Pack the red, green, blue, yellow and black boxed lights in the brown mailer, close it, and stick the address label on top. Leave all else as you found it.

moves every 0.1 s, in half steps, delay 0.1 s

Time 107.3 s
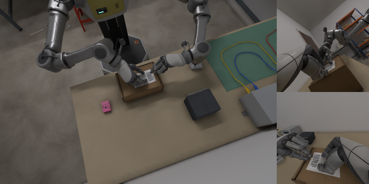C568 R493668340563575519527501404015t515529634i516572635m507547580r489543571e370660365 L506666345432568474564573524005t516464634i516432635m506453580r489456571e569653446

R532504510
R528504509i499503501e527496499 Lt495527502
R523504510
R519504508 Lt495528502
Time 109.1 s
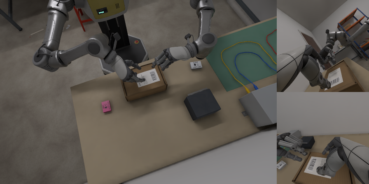C568 R489657339566573518525501403031t513519634i516584636m507547580r489543571e364655365 L509654346432568473563574525043t510499634i517427635m506453581r489456571e571647448

R389480471501508489500t498489500i500511500e396506530 L586468531493476511500t500499499i499489500
R388480470501508489500t498490500i500509500e400498535 L579470528494478512500t499506499i499489500
R388480470501508489500 L562476522496484511500t499509500i500489500
R388480470503506487500 L541482516495488507500t498510500i500489500
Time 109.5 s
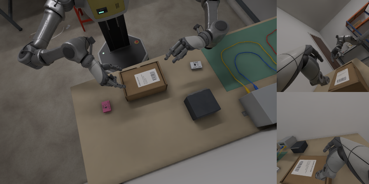C568 R464653332574566514518500402054t511503634i516599636m507547580r489543571e342656371 L526646351432560458552580531040t512488634i516411635m506453580r489456571e578647462

R391482470504506489500 L522490508t498509500i500491500
R398482472502506490500
R418484478501506492500
R442488485501504494500
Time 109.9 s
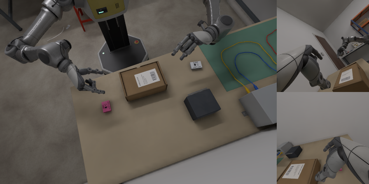C568 R442649325579560511514500401058t510500634i516601636m507547580r489544571e323654380 L532643353433557453547582532057t511499634i516399635m506453580r489456571e580647467

R469494494500502497500
hold
hold
hold
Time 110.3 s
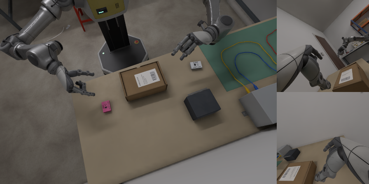C568 R434647323581557510512500401058t510500634i516601636m507547580r489544571e317653385 L532643353433557453548582532057t510500634i516399635m506453580r489456571e579647467

hold
R498498501
hold
hold
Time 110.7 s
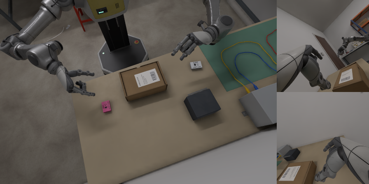C568 R435647323581557510512500401058t510500634i516601636m507547580r489544571e317653385 L532643353433557453548582532057t510500634i516399635m506453580r489456571e579647466

hold
hold
hold
hold
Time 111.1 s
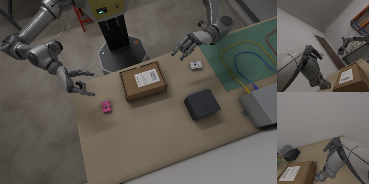C568 R435647323581557510512500401058t510500634i516601636m507547580r489543571e317653385 L532643353433557453548582532057t510500634i516399635m506453580r489456571e579647466

done
